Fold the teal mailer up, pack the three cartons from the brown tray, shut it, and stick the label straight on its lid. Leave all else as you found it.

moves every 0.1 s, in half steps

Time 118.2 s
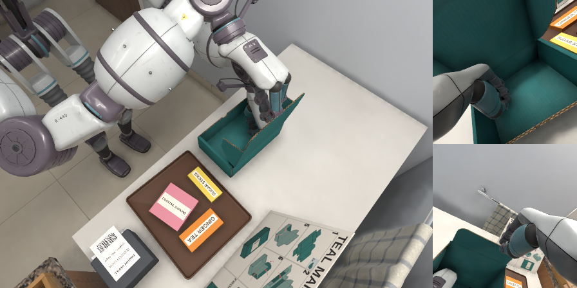C563 R525625336517596479561473425000t522549653i530565655m506564654e408623312 L528700366488599509436485576000t519449649i533442651m506440652e456669473

Rt502521492i499485494m500493497 Lt503481492i499505498m500504498
Rt503525489i499483492m501492496 Lt502492496i498498501m500502500
Rt502516494i499488495m500497499 Lt501500499i498494502m500499501
R502506501t501508497i500493497m501500500 Lt501506501i499491504m500497502
Rt500500499i501498499m500502501 Lt500508502i501491504m499496502
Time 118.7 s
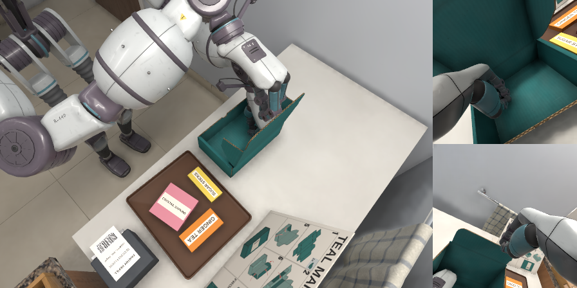C563 R525625336518596479561472426000t521552652i530564654m506561653e407623311 L528700366488599509436485576000t519447648i533441652m505439652e456669473

Rt500498500i501499500m500502501 Lm499496503
Li502491504
hold
R505504497 Lt501496499i502495502m500499501
R507514496499496502500t501501499 Lt503482493i501503498m501503499
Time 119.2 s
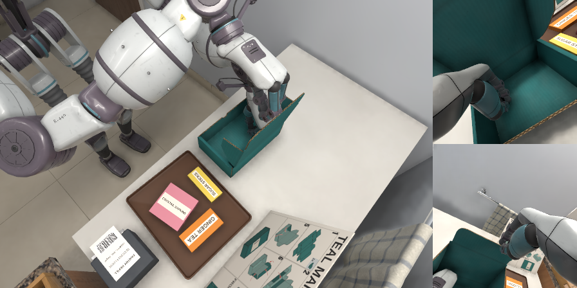C563 R525625336518596478561472426000t521549652i531564655m506563654e407623311 L528699366488599509436485576000t518453650i532441653m505438653e456669473

R512524495499492502500 Lt505470486i500511493m501508496
R512528493500492500500t501502500 Lt504478490i500507496m501505497
R510526495501492498500i499498499 Lt502489495i498499500m500502499
R501520502500492500500t502515496i499490496m500496498 Lt501499499i499495503m500499501
R490516512t501510497i499493497m500498499 Lt500505501i499492504m499498502
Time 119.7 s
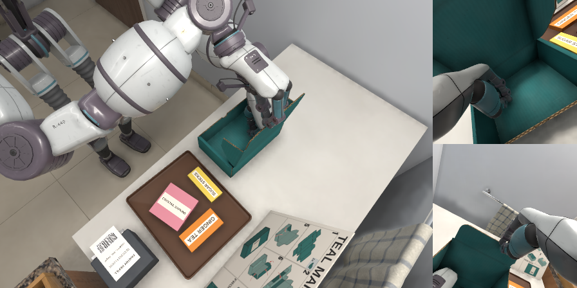C563 R526630335519596479566472430000t521551652i530564655m506562654e405625310 L528700366488599509436485576000t520444646i534442651m505439652e456669473

R482516520502498501500t501500500i500498500m500501501 Lt499511504i500490505m500496503
R478518525t501499500e490512497 Lt500509503
R475518528i500497499 Lm500496502
R475520528 Li502491503
R480526526 Lt501495498i502495501m500499500
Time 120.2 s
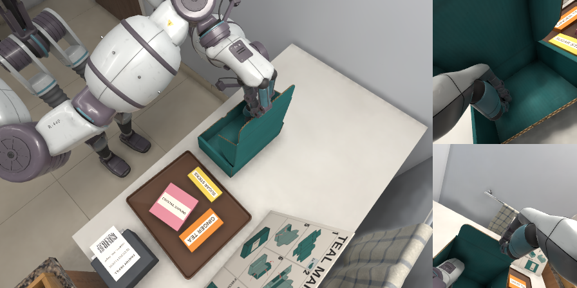C563 R520630342521596480566471431000t521550652i530565655m506562654e403628310 L527699366488599509436485576000t519454649i532441653m505438653e456669473

R487534517m500501500 Lt502482493i501504497m500504498
R498548506t501502500i499496499 Lt504471486i500511493m501509495
R507562496 Lt504476488i500510494m501508496
R513568489 Lt502488495i498502500m501504499
R514552487i500498499e492512500 Lt501497499i499498502m500502501
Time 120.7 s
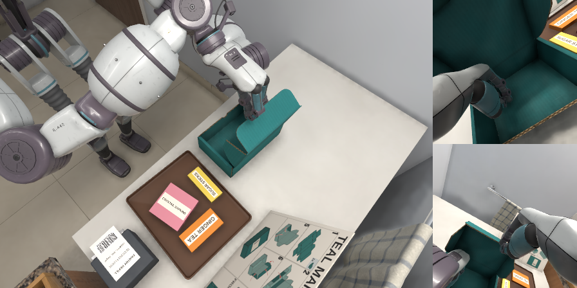C563 R518639344520596480566472431000t521549653i529563655m506563654e400633311 L528700366488599509436485576000t520442645i535444650m505440651e456669473

R513546489e492506498 Lt499503501i499494504m500499502
R514548487 Lt499508503i500490504m499497502
R515548485t501502499 Lt499510503i501490504m500496502
R515546485i500499499 Lt499509503m499496502
R512538489
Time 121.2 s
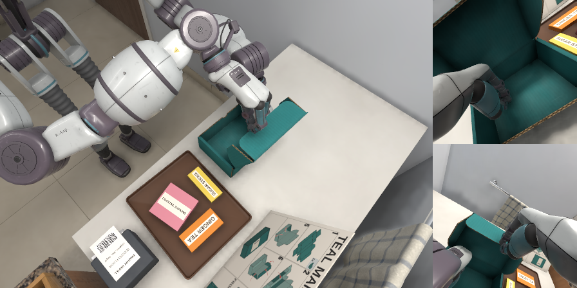C563 R521649341519596480566472431000t521549653i530563654m506562653e398636311 L527699366488599509436485576000t519446646i533442652m505439653e456669473

R509522492 Lm499495503
R500498500
R491476510
R480454519i500499500e508484494
R473444523t500501500i500499500m500502501e509480492
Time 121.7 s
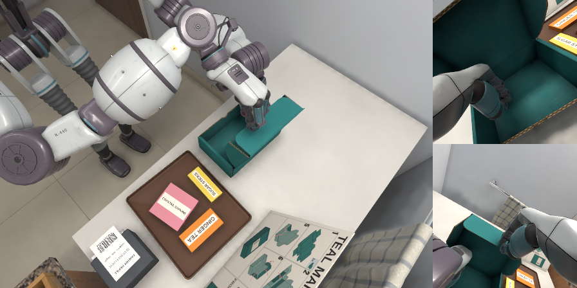C563 R519645343520596480566472431000t521549652i530565654m506563654e399635311 L528699366488599509436485576000t518448647i533442653m505439653e456669473

R462442518499496502500t500486503i501515504m499517504e500480485 L499514502502498501500
R452448509499492504500t500461504i501542504m499538505 L499510504501496498500
R435462488496482505500t501446500i500558499m500559500 L495502503499496496500
R422478467495472505500t501453496m501544498 L491492502499494496500t502488497i500501500m500501500
R425496456494466507500i499525495e408492424 L489482501500494494500t504474491i499512494m501506496
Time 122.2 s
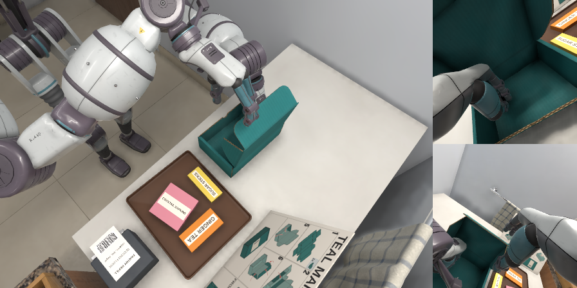C563 R504633343520596480575471440102t521498655i530621656m506620657e390632301 L527699367490599508434487574000t518451649i534437655m504436655e455670474

R440510456496464507500m500510497e408488430 L487470502498494493500t506468487i497520490m501510494
R460526464496462507500 L487466511499496496500t504478490i496512493m501508495
R475536470496462507500m500504499 L486466519t503489495i499507496m502506497
R483540472496462507500 L486464521t503496498i502504498m502504498
R485542471496462507500 L484464518t500506502i499495503m501501500
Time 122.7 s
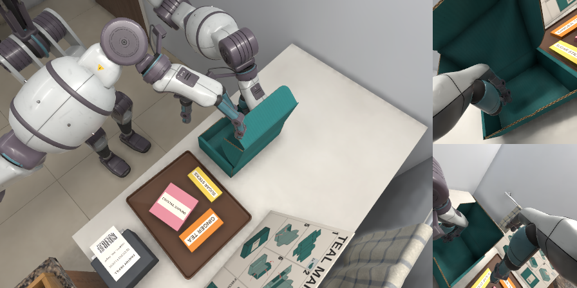C563 R494639334521596481592474471119t522487652i530628654m506630655e369630287 L523689370493600507431490572000t520437645i534444651m504437654e455670477

R484542470495462505500 L482464518t499512504i499492505m501499501
R482540470495462505500e437480467 L484464518t498515505i500492504m501498501
R483538472496466505500 L488466521500500500500t498514504i501493503
R484534475499470504500 L493470523500502500500i502493502
R485532479499476504500 L505478526498504501500
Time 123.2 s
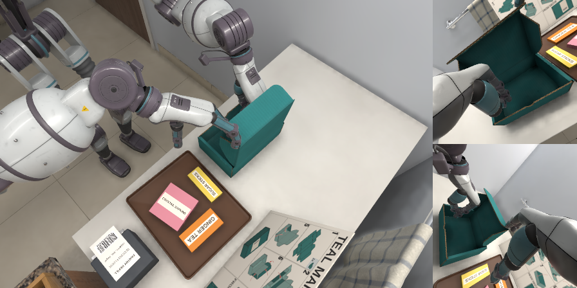C563 R490648327523596483597477502119t522487652i530630653m506630655e354625280 L520680375494600507432491572000t519442646i534438655m505437654e455670481

R487530480499480504500 L515484527496508501500t497511503
R487530482498482506500 L526492532494512498500t500498500i500501500m500502499
R486530484498484506500 L534496535492512498500t503481494i499510496m501507497
R486530484498486506500 L536500535492512498500t502512502i499495501m500499500
R486532484498486506500i501497501 L536502535492514498500t501513504m500498501
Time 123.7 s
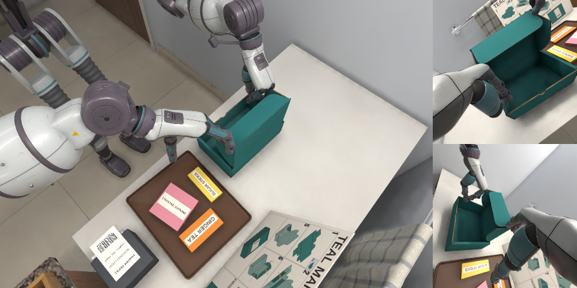C563 R486653323524596484596479518119t522487652i529633652m506630655e346623277 L526677383496600502439496579000t519447648i534440654m505436654e457667490

R487534482498486508500i501496502 L534502533492514498500t500510503i498493502
R487532482496486507500i501495502 L537500529492514498500t500503502i499498501
R487532482496486507500 L536502521492514498500t501500501i499501500
R487536482498486508500i501491503 L535500514492514498500t501499501i499502499m501500500
R487538480497486510500i500490504 L534502506492514498500t501498501i499502499
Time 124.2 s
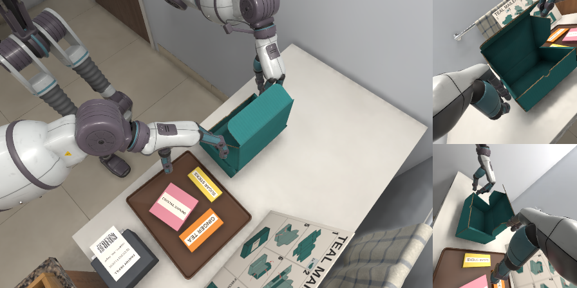C563 R483658319526596486593480532119t522486652i530636651m506630655e340621275 L535676390498600495450503586003t519458652i532435656m505435655e459664497

R489538480495486511500i500488504 L534502499492514498500t501497501m500501500
R487540480495486511500i500485505e498482493 L534502497492512498500t501497501i499500500
R487544480494486513500i501481507 L534502497492512498500t501496500
R486546477494488515500i501476509 L535502495492514498500t501494500i499501499e510494488
R488550476491488516500i501472510 L535504495492514498500t501494500e512494487
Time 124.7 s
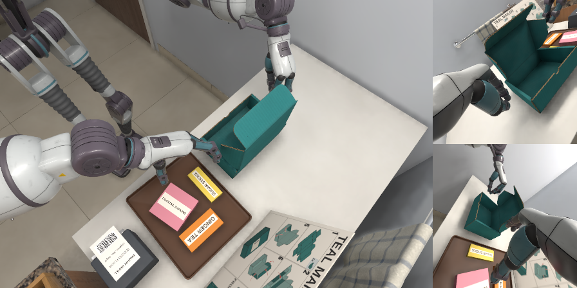C563 R478665315525596487588483545119t522486652i530625655m506630655e335618273 L544676390499599488461510592000t521453653i530436655m505436655e462662496

R493522481493486509500i500501500 L535500495492514498500t501496499i499503499m501501499e514492487
R487516486496486507500i500510497 L531498501493514496500t502483493i499512495m501506496
R483518487496486505500 L529500502492514498500t501491496i499508497m501503498
R485518485497486503500i500506498 L527500499492512498500t501497499i500503499m500500501
R486524484497486503500 L526502497492512498500t501500500i500501500m500499501
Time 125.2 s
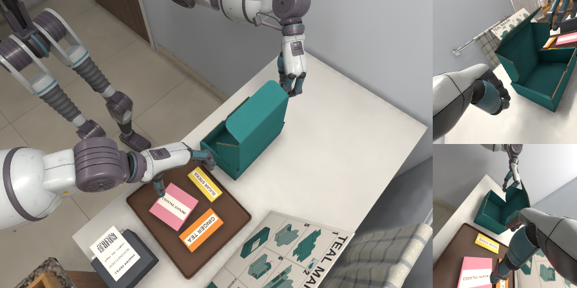C563 R476670311523596486582489557119t522487652i530626655m506630655e335616272 L552676389499598482473518595000t520450652i530436654m506438654e466659492

R488524484499484504500 L521504498493514496500
R488520484499484504500 L515502500492514498500
R485520485497486503500 L508502500492514498500
R485520487497486503500 L504502501492514498500
R485522485497486503500 L504502501492512498500
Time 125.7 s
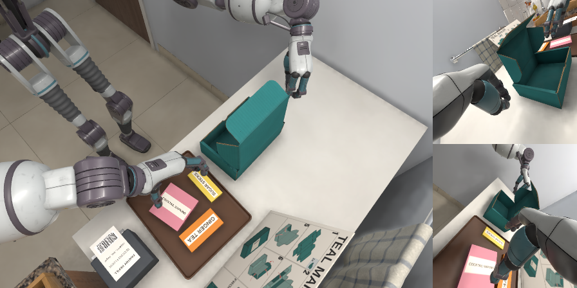C563 R472676307522597487573493568119t522487652i530626655m506630655e333615272 L556676388499597475486525596000t521451653i530436655m506437654e468658490

R488520484498486501500 L504502501492512498500
R487520486499486502500e498496499 L504504501492514498500
R487520486499484504500 L501502502492514498500
R487520486497484503500 L501502502492514498500
R485524485497486503500 L503504503492514498500
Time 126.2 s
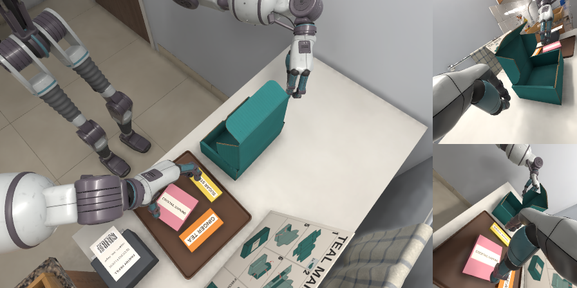C563 R469681303522597488563495578119t522487652i530626655m506630655e333615272 L556676388498595468499532595000t521451653i530436655m506437654e469657488

R485522485498486501500i500503499 L504502501492514498500i500502499
R488520484498486501500 L504500499492514498500
R487520486497486503500 L502502499494512498500
L500502500496508499500
R499504498
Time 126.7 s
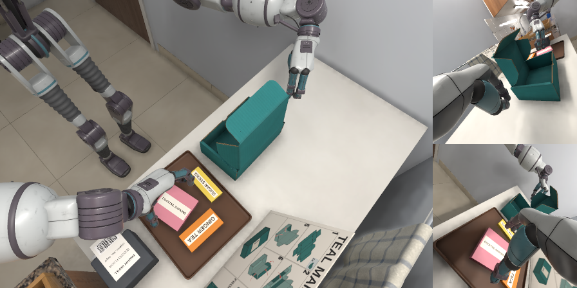C563 R465686300522597488554498584119t522487652i530628654m506630655e333617273 L557676388496593462510538592000t521451653i530436655m506437654e470656485

Lt501498500
hold
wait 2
R498500499 L500500500
hold
Lt501498499
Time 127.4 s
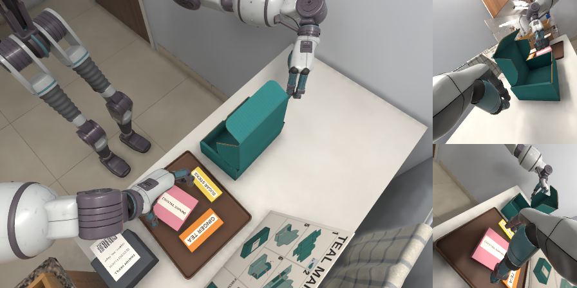C563 R465686300521597488554498584119t522487652i530628654m506630655e333616273 L557676388496593462510538592000t521450653i530436655m506437654e470656485

hold
hold
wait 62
R494522498
R490542499
R489552501500502500500
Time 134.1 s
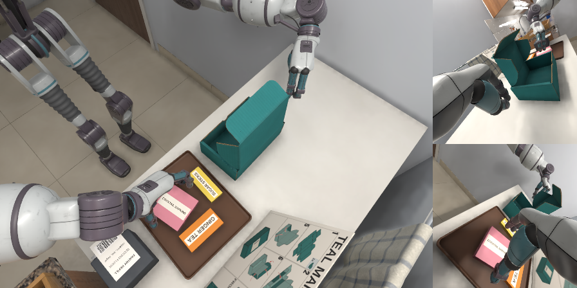C563 R464690300521597488554499584119t522487652i530628654m506630655e332618273 L557676388496593462510538592000t521450653i530436655m506437654e470656485

R494546500t500507502i500498501m500498500
R496538499t500510502i500495501m500495500e501508504
R498532499t499512501i500492500m500492500
R500518500500500500500t499511500i500491500m500490500
Rt500509499i500490499m500489500
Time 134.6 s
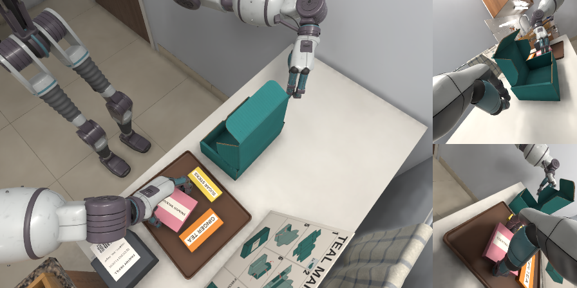C563 R463699300521597488555498584103t521498653i530621654m506622655e332621275 L557676388496593462510538592000t521450653i530436655m506437654e470655485

Rt501497500i500502500m500489500
Rt501507501i500496501m500499500
Rt500517502i500492502m500499500 L500500500
Rt500526501i500487501m500499500
Rt501522501m500495500
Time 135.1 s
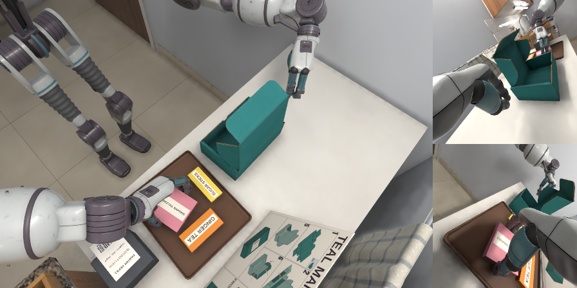C563 R463699300521597488555498584099t521500653i530619655m506620654e332621275 L557676388496593462510538592000t521450653i530436655m506437654e470655485

Ri500486501m500493500
hold
R500500500
R500482500
R502460501
R502440501
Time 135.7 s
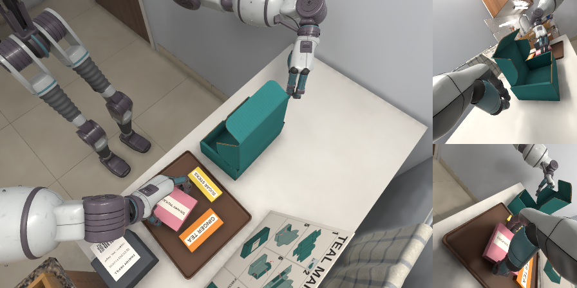C563 R463695300521597488554498584098t521500653i530618654m506620654e332620274 L557676388496593462510538592000t521450653i530436655m506437654e470656485

R500440500
R498462499
R500486500
hold
hold
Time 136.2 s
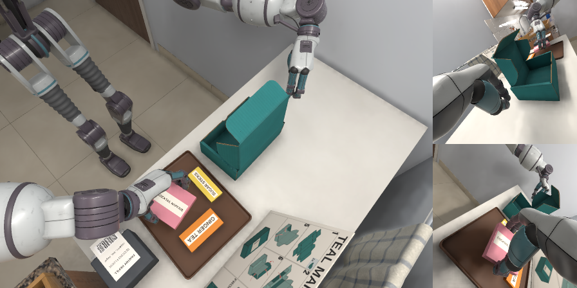C563 R463687300521597488555498584098t521500653i530618654m506620654e331617273 L557676388496593462510538592000t521450653i530436655m506437654e470656486

hold
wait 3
L500500500
R500498500
hold
hold
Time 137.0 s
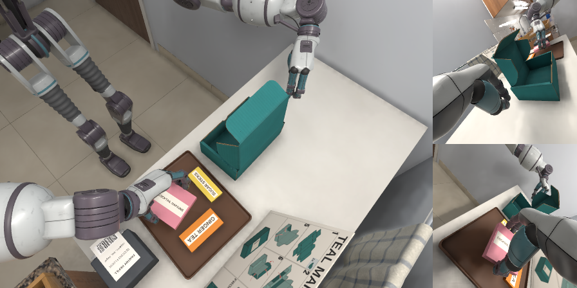C563 R463687300521597488554498584098t521500653i530618654m506620654e331617273 L557676388496593462510538592000t521450653i530436655m506437654e470655486

R502462509e502480492
R508428523e505470489
R519428556e521478493
R527464589e539498503
R538482609500502500500e552510507
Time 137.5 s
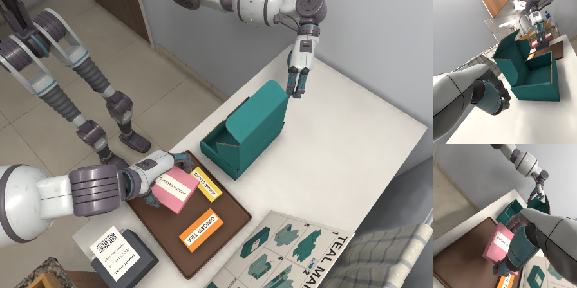C563 R467675311521597488555499584098t521500653i530618654m506620654e335613272 L557676388496593462510538592000t521450653i530436655m506437654e470656486

R543486610500504500500e561514511
R546492609502504501500e570518516
R550496608500506500500
R558502604500510500500
R566504598501512498500
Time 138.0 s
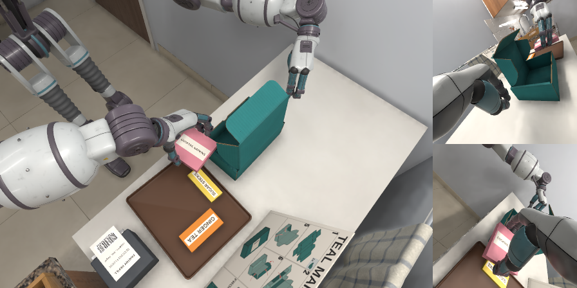C563 R480673339520597487559499580098t521500653i530618654m506620654e354618277 L557676388496593462510538592000t521450653i530436655m506437654e470656486

R575504586501510498500
R583504574501508498500e594518544
R593500560501506498500e597508547
R596500548501506498500
R591508537
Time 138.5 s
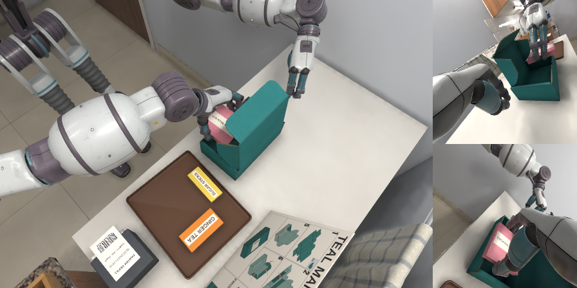C563 R502674358519597486565498576098t521500653i530618654m506620654e379622289 L557676388496593462510538592000t521450653i530436655m506437654e470656486

R579520523499502498500
R555538503t500520501
R534554489
R518564487
R510566488
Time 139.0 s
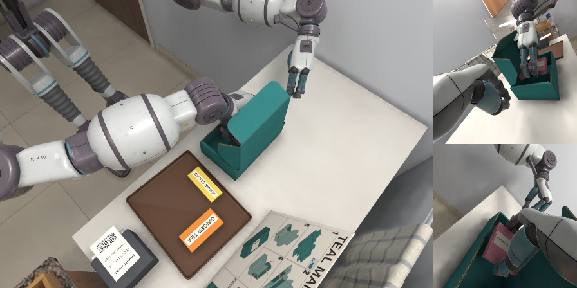C563 R516684359519597485566499575098t521500653i530618654m506620654e389627298 L557676388496593462510538592000t521450653i530436655m506437654e470656486

R504564493e496522513
R501560496e497520512
R501548498e497516510
R498540499500502500500
R501518498
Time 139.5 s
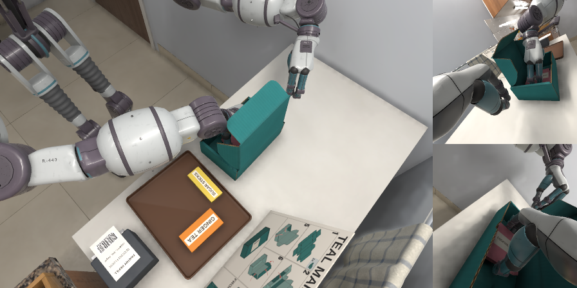C563 R517699358519597485566498575098t521500653i530618654m506620654e389632301 L557676388496593462510538592000t521450653i530436655m506437654e470656486

R500504500500500500500
hold
R500502500
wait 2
Rt500510501i500493501m500497500
Rt501500500i500499500m500499500
Rt500499500i500501500m500501500
Ri500501500
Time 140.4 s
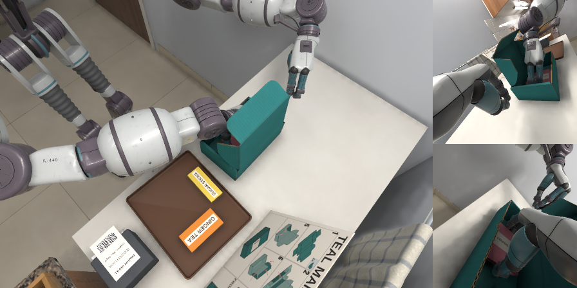C563 R517699358519597485566498575102t520498653i530620654m506621654e389632301 L557676388496593462510538592000t521450653i530436655m506437654e470656486

R500500500t500501500i500501500m500501500
Rt500500501i500501500m500501500
Rt500496500i500505500m500505500
Rt501493500i500504501m500508500
Rt501493499i500504500m500505500
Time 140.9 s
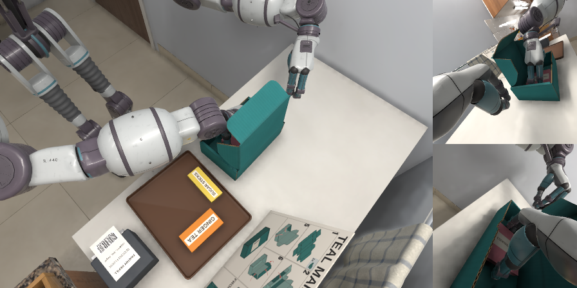C563 R517699358519597485566498575115t521491653i530626655m506628654e389632301 L557676388496593462510538592000t521450653i530436655m506437654e470656486

Rt501497500m500501500
Rm500498500
hold
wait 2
R500492500
R500480500
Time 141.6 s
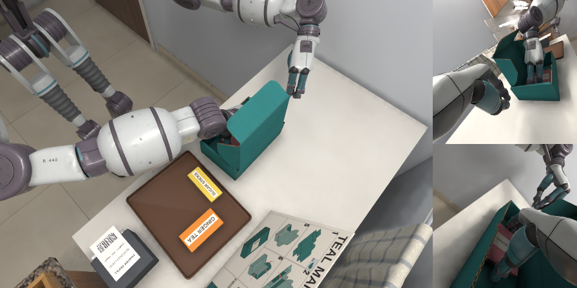C563 R517698358519597485566498575116t521490653i530626654m506626654e389632301 L557676388496593462510538592000t521450653i530436655m506437654e470656486

R500460500
R498438501
R491424504t500504500i500495500m500496500
R476422512500502500500t500507500i500492500m500493500
R454436501502510501500t500510500i500490500m500490500
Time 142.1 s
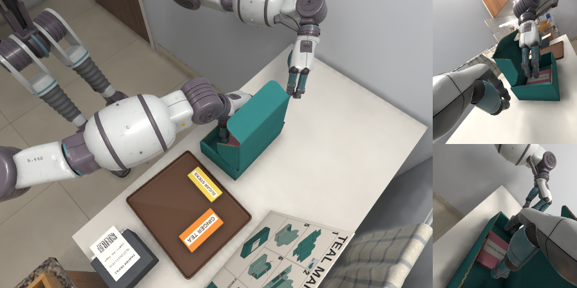C563 R513681360520597485567498574104t522496653i530619654m506621654e388627296 L557676388496593462510538592000t521450653i530436655m506437654e470656486

R426458475504524501500t500510500i500490500m500490500e435488450
R408476451506532502500t500510500i500490500m500489500
R401482440508536502500t500505500i500494500m500495500
R401484438506536502500t500504500i500496500m500495500
R403488441506536502500m500499500
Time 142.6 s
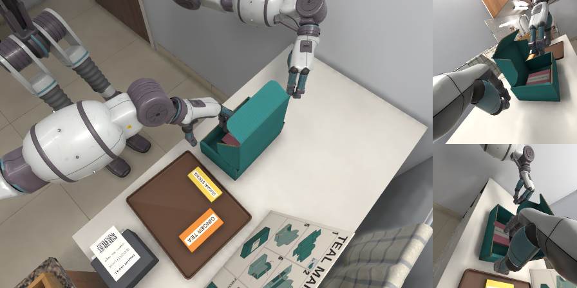C563 R489675346515598485586495550081t522507653i530608654m506609654e364626284 L557676388496593462510538592000t521450653i530436655m506437654e470656485

R412492435506536502500t500508500i500494500m500497500
R426500425506538502500t500501500i500499500
R444510413506538502500t500504500i500497500m500497500e417492478
R461520405506536502500t500498500i500502500m500499500
R476524404506536502500
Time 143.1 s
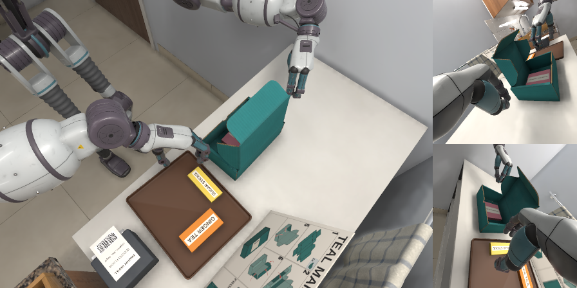C563 R472676325509599487598493518075t522511653i530605654m506606654e340626277 L557676388496593462510538592000t521450653i530436655m506437654e470656486

R487526407506536502500
R499522416506536502500
R510516430504538501500
R517514442504538501500
R523510450504536499500e518512509
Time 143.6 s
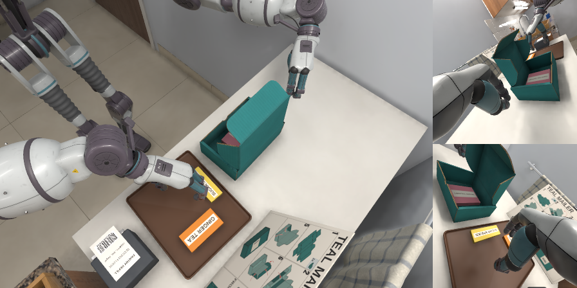C563 R473681305504599491598494484076t522510653i530606654m506606654e335628278 L557676388496593462510538592000t521450653i530436655m506437654e470656486

R528510452504536499500e524512509
R530508453504538501500
R528510454504538501500
R528508454504536499500
R526508453504536501500
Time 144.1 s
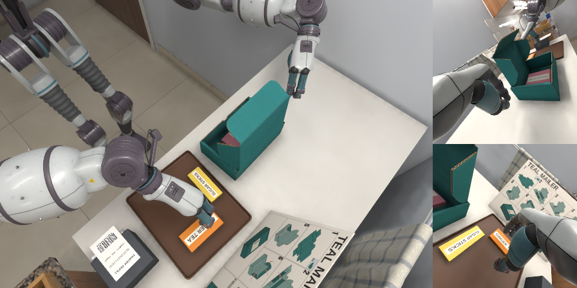C563 R480683293502600496587496452076t522509653i530606654m506606654e342632281 L557676388496593462510538592000t521450653i530436655m506437654e470656486

R527510456504536501500
R528510454504536501500
R528510454504536499500
R523506465502530499500e532504511
R511504484
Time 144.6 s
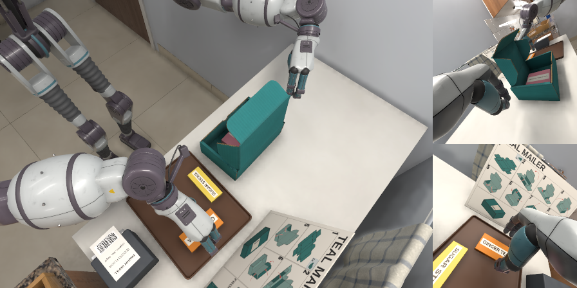C563 R486686282501600500569499428076t522509653i530606654m506606654e352635285 L557676388496593462510538592000t521450653i530436655m506437654e470656486

hold
hold
hold
R508526502499502502500
R512552503
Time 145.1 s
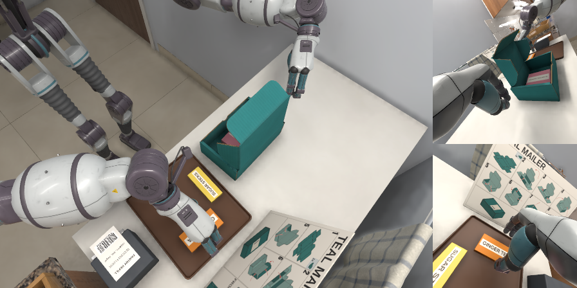C563 R487689282500600500569500427077t522509653i530606654m506606654e353636286 L557676388496593462510538592000t521450653i530436655m506437654e470655485

R509560505500502500500
R504546501t500501500i500498500m500498500
R499534502t500505500i500494500m500495500
R498524501t500508500i500491500m500492500
R501510498t500511500i500490500m500490500
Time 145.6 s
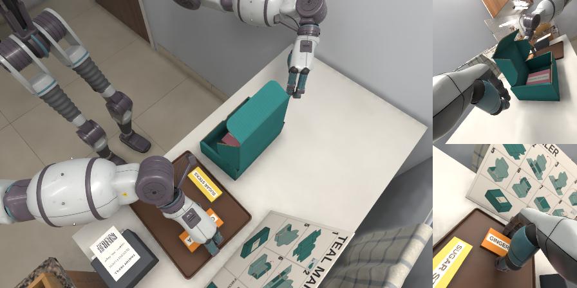C563 R488699283501600499568499427065t522514653i530599654m506600654e354641289 L557676388496593462510538592000t521450653i530436655m506437654e470656486

Rt500511500i500490500m500489500
Rt500510500i500490500m500489500
Rt500499500i500500501m499500500
Rt500506499i500498499m500500499
Rt501514498i500493499m500498499
Rt501520497i500489498m500495499
Rt501518497
